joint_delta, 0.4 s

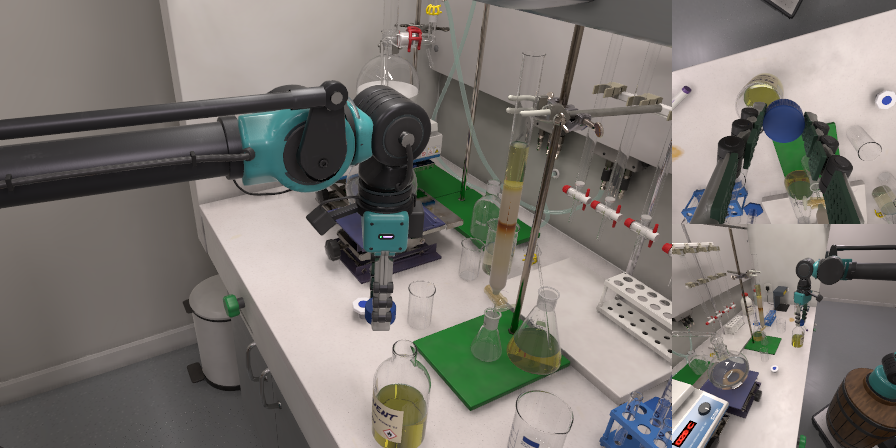R joints -40 6 92 0 90 -158, 623 307 215, 0 0 -100, -31 95 -1, 39. Camera 752 -253 696, -27 81 -53, 95 32 -1

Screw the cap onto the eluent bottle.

R535519505501501473490
